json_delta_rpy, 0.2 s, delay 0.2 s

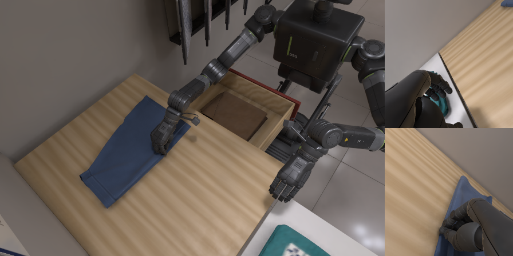R 770 -235 184, 18 0 -98, 98 1 18, 0, tips 15 52 121, 24 52 125, 3 50 125, -12 47 121, -27 50 109. L 668 213 289, 17 -2 -98, -98 10 -17, 55, tips 15 -12 124, 21 -81 126, 4 -82 126, -13 -83 122, -28 -85 110. Base. Camera 1080 252 1110, -41 -41 -81, -64 77 -6

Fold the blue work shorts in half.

{"right": {"position": {"x": 0.2, "y": 0.6, "z": -0.8}}, "left": {"grip": 0.58}}
